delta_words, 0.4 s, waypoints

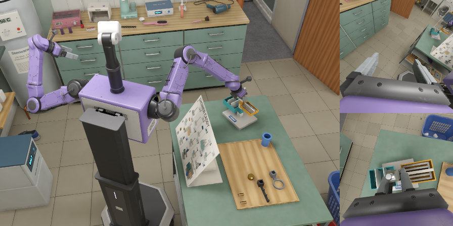R 405 1247 1372, 45 85 28, 52 0 -85, 25. L -602 1000 1518, 69 62 39, 56 -10 -82, 94. Base. Camera 1419, -2 70 71, 100 3 0

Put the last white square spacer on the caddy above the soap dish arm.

R right 0 open 18 L right 0 B500500500
